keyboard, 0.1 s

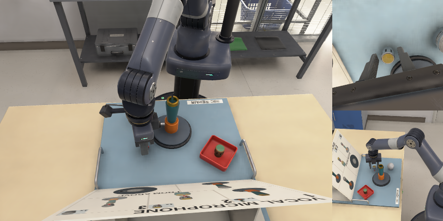R -57 561 365, 0 100 0, -23 0 97, 44. Camera 606, 1 75 66, 100 -2 0

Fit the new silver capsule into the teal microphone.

-
